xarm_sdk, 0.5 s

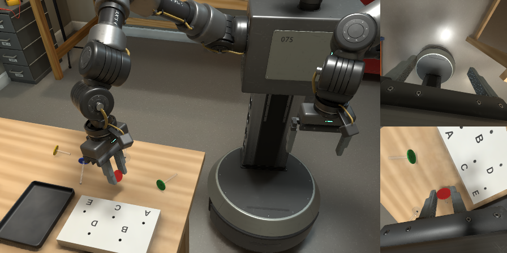R 548 -492 63, 12 13 -98, 92 -38 6, 29. L 458 -16 107, 0 0 -100, 0 -100 0, 110. Camera 1034 -267 654, -75 -7 -65, -9 100 0
right.set_servo_cartesian([547.6, -492.4, 62.9, 176.4, -9.9, 68.0])
right.set_gripper_position(223)
left.set_servo_cartesian([457.6, -15.9, 107.0, -180.0, 0.1, 0.0])
left.set_gripper_position(850)

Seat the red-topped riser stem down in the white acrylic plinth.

right.set_servo_cartesian([580.1, -466.3, 86.3, 164.4, -29.1, 53.7])
right.set_gripper_position(0)
left.set_servo_cartesian([457.1, -15.9, 107.3, -180.0, 0.0, 0.0])
